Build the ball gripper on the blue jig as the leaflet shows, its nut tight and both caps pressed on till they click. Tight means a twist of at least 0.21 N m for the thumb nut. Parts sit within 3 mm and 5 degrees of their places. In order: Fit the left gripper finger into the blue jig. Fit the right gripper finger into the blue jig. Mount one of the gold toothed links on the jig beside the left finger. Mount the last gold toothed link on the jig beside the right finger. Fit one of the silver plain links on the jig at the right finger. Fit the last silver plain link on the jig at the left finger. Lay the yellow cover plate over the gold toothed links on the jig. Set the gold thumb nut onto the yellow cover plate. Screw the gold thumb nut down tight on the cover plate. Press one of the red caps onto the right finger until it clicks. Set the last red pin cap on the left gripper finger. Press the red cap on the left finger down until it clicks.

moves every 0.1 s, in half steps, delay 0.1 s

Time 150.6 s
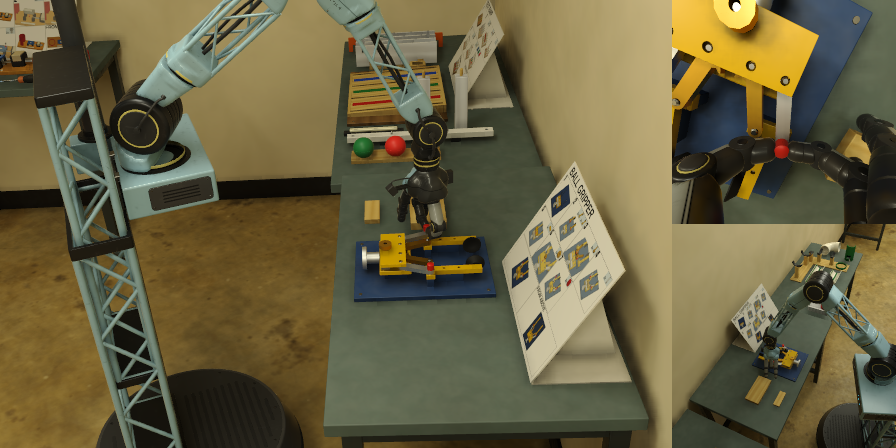C531 R537763670499600500469500595008t500481658i530595676m500512657r470594676e477594663

hold
hold
hold
Rt500508496m500487493
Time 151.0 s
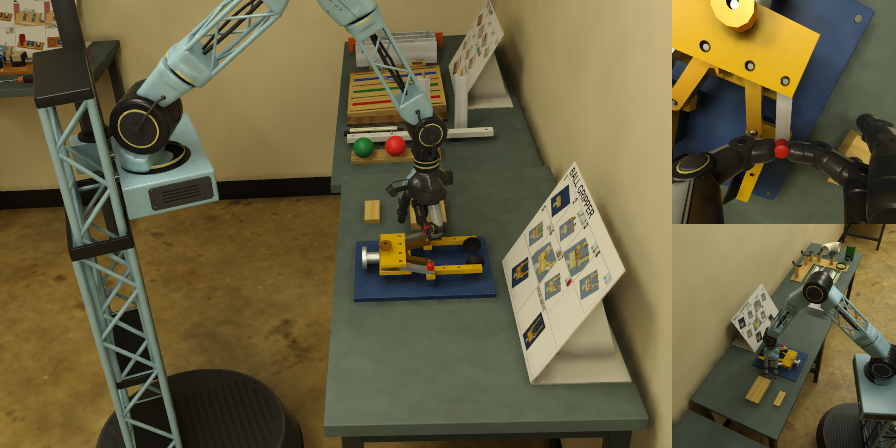C531 R537764670499600500469500595008t500481658i530595676m500512657r470594676e478595663

Rt500499500m500499500
Rm500499500
Rm500501500
Rt500500499
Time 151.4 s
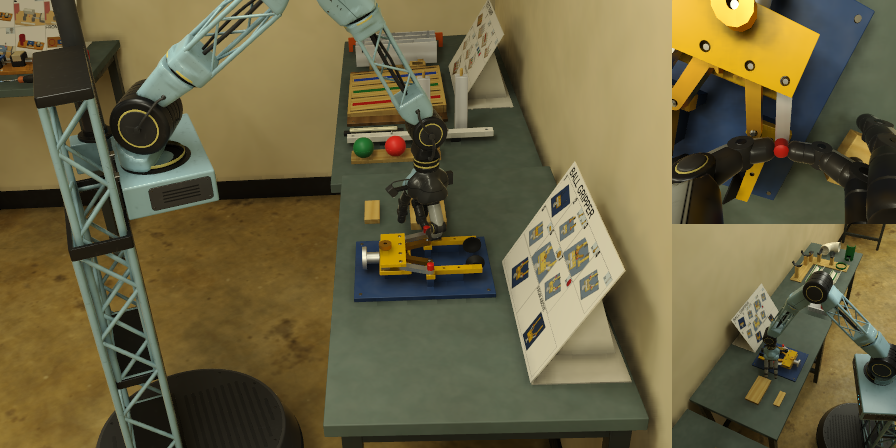C531 R537764670499600500469500595011t500479658i530595676m500513658r470594676e478595663

Rt500500499i500502499m500501500r500502499
Rt500496499m500504500
hold
Rt500496500
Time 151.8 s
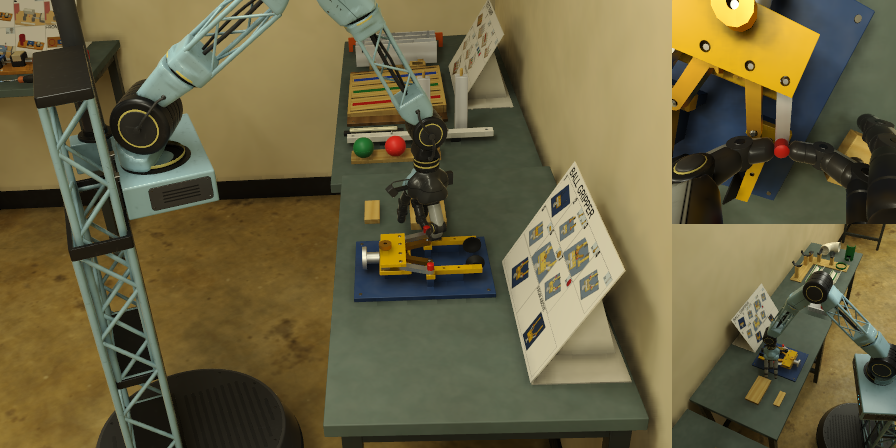C531 R537764670499600500469500595014t500478658i530596676m500515658r470595676e478595663

Rt500499500i500512494m500503501r500512494
R500496500t500501501i500517490m500503502r500516491
R500488500i500520488r500521488
R498482499i500515489r500518488
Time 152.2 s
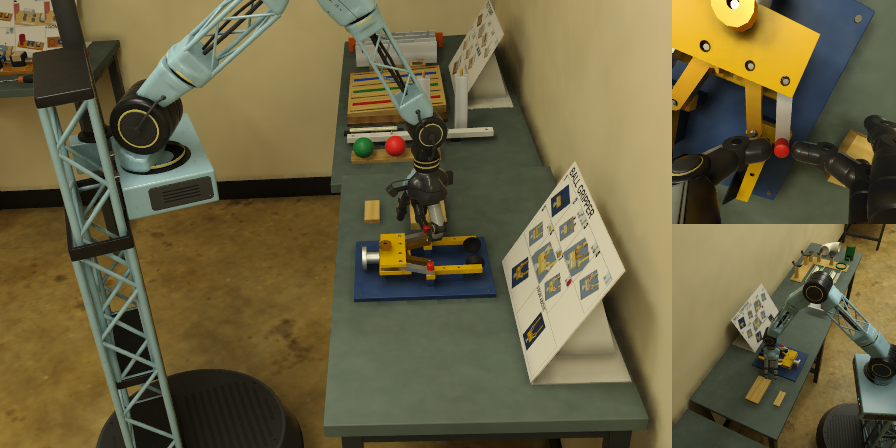C531 R537763670499600500469500595020t500475657i530605671m500519658r470604671e478594663

R498482499501500498500t500501500i500512491m500501501r500512491
R498486499i500505496r500506495
Ri500503497r500504496
Ri500504496
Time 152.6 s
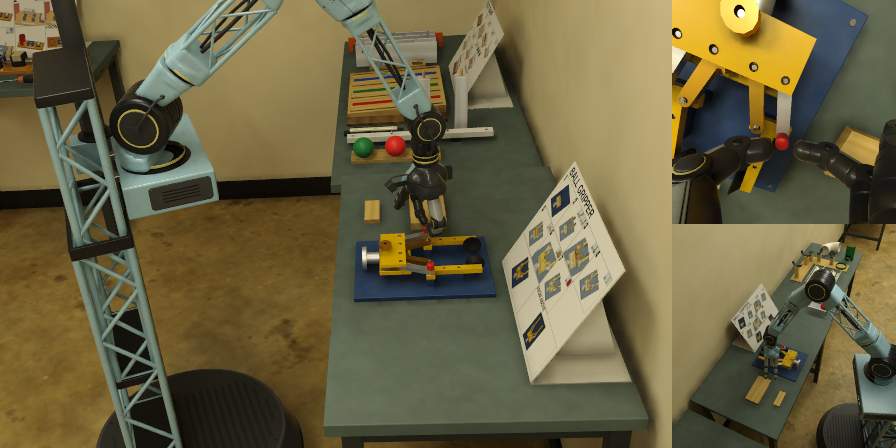C531 R537760670500600500469500595021t500476658i530620661m500520660r470621661e475592662

Rt500502500i500504497m500498500r500503497
Rt500505500m500495500
Rt500505500
Rt500505500m500495500
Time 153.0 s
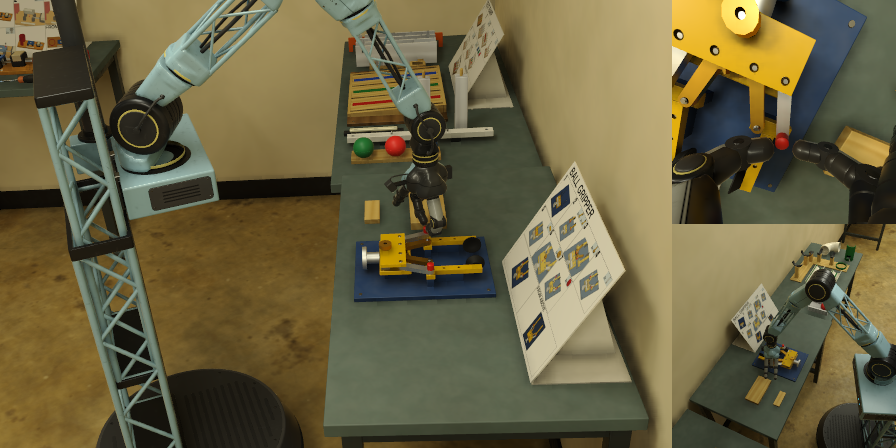C531 R537760670500600500469500595018t500478658i530625657m500519660r470621660e475592662

Rt500504500m500495500
Rt500503500m500495500
R500500500t500498500m500495500
Rt500502498i500501499m500495497r500503497
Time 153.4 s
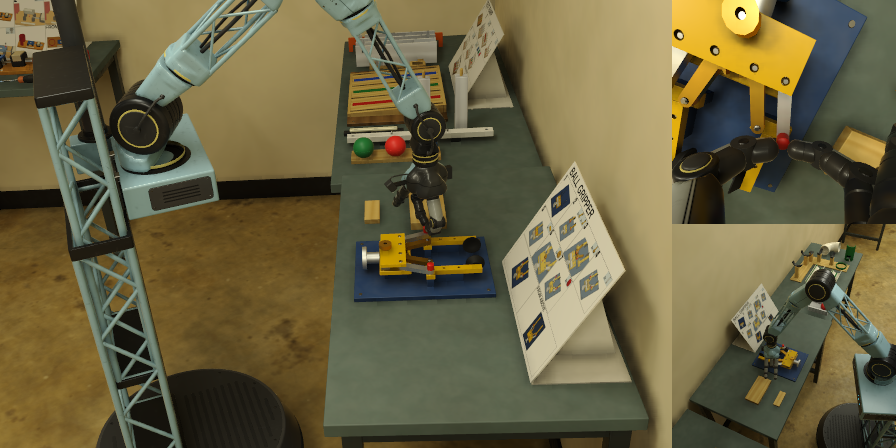C531 R537760670500600500469500595008t500482659i530624658m500514660r470621660e475592662

Rt500509494i500498502m500485491r500499500
Rt500517490i500494505m500477484r500496503
Rt500518488i500491507m500474481r500494505
Rt500520488i500490507m500473481r500495504
